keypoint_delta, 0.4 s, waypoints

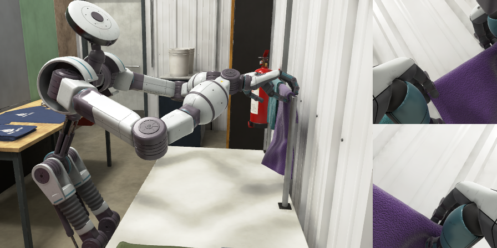R 423 239 1356, 76 64 -10, 64 -77 -8, 24, tips 21 38 153, 29 82 155, 5 82 156. L 374 272 1561, 76 65 -10, -64 76 8, 45, tips 21 -26 153, 30 -92 155, 6 -91 155. Base. Camera 1502, 0 26 97, 100 0 0

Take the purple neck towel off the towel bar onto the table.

R499500500509489498491512501t501513497i500490497m500493498 L496466500497506501505496500t500504500i500498500m500497500
